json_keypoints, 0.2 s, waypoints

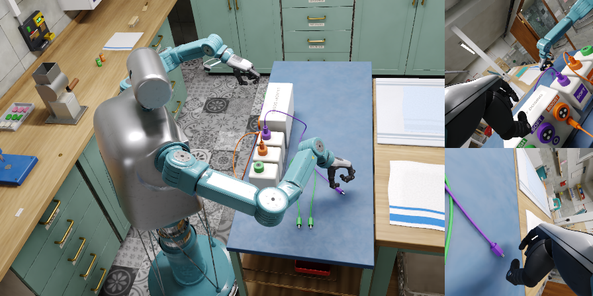R 583 -390 935, -6 -39 -92, 100 0 -7, 14, tips 17 27 106, 18 68 107, 7 44 74. L 502 96 1132, 19 -28 -94, -54 77 -34, 14, tips 17 -26 106, 17 -68 107, 6 -44 74. Base. Camera -91 -1164 2158, 23 68 -69, 88 -44 -15
{"right": {"points": [590.7, -343.3, 1045.4, 566.2, -390.2, 936.4, 600.1, -390.1, 934.0], "thumb": [17.3, 26.8, 106.4], "index": [17.5, 67.7, 107.4], "middle": [6.6, 43.9, 74.1]}, "left": {"points": [478.8, 130.2, 1244.8, 492.7, 109.6, 1126.2, 511.3, 83.0, 1138.0], "thumb": [16.8, -26.5, 106.2], "index": [17.4, -67.9, 107.2], "middle": [6.4, -44.0, 73.7]}, "base": [0.0, 0.0, 0.000]}

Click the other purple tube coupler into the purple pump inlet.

{"right": {"points": [590.3, -333.7, 1019.5, 567.0, -391.6, 915.5, 601.1, -394.1, 914.9], "thumb": [18.7, 26.4, 106.4], "index": [17.6, 67.7, 107.5], "middle": [6.6, 43.9, 73.6]}, "left": {"points": [478.6, 130.5, 1244.3, 492.2, 109.8, 1125.6, 510.7, 82.8, 1137.5], "thumb": [17.3, -26.3, 106.0], "index": [17.5, -68.1, 107.2], "middle": [6.5, -44.1, 73.8]}, "base": [0.2, 0.5, 0.000]}
